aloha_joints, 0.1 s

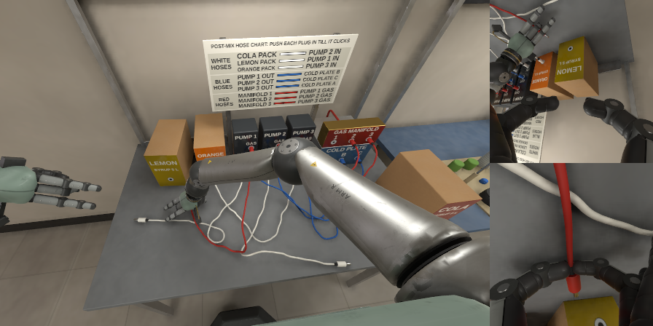R joints 76 -9 -119 58 -38 -6 52, 573 165 3, 23 30 -92, -34 91 22, 1, tips 0 -10 128, 23 93 137, 0 9 130, -23 90 139. L joints 123 100 -112 123 -60 8 -7, 492 391 328, 54 -39 -74, 58 82 -1, 26, tips 0 22 129, 23 -101 130, 0 -21 131, -23 -103 129. Torso joints 816. Base. Camera 132 -7 741, 66 -9 -74, -13 -99 0
[2.144, 1.743, -1.954, 2.144, -1.050, 0.148, -0.130, 0.20, 0.000, 0.022, 0.129, 0.023, -0.101, 0.130, 0.000, -0.021, 0.131, -0.023, -0.103, 0.129, 1.321, -0.159, -2.083, 1.014, -0.667, -0.102, 0.910, 0.01, 0.000, -0.010, 0.128, 0.023, 0.093, 0.137, 0.000, 0.009, 0.130, -0.023, 0.090, 0.139, 0.816, 0.000, 0.000, 0.000]

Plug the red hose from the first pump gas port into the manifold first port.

[2.144, 1.743, -1.954, 2.144, -1.050, 0.148, -0.130, 0.20, 0.000, 0.022, 0.129, 0.023, -0.102, 0.130, 0.000, -0.021, 0.130, -0.023, -0.103, 0.129, 1.320, -0.159, -2.083, 1.014, -0.664, -0.101, 0.909, 0.00, 0.000, 0.000, 0.122, 0.023, 0.086, 0.141, 0.000, -0.009, 0.119, -0.023, 0.088, 0.140, 0.816, 0.000, 0.000, 0.000]
